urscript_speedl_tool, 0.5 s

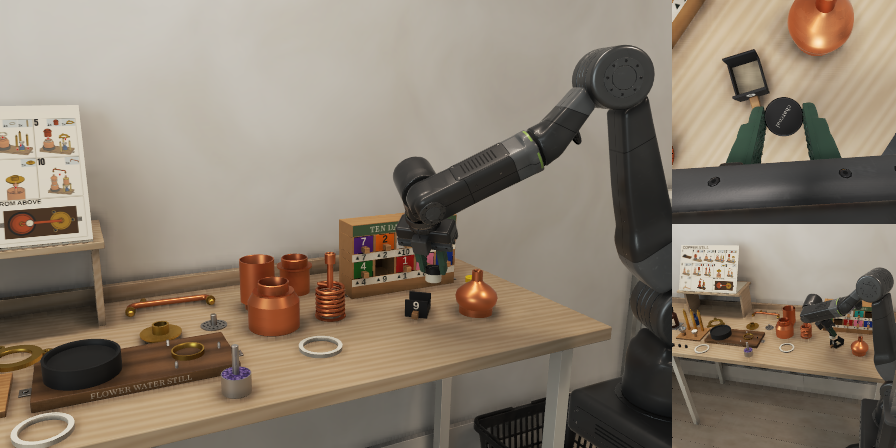R 201 367 1174, 24 86 44, 88 0 -47, 32. Base. Camera 506, 0 23 97, 100 0 0

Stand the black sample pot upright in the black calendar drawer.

speedl(in_tool([0.032, -0.094, 0.129, 0.19, -0.01, -0.33]), a=5)
rq_move(191)
set_base([0.000, 0.000, 0.000])
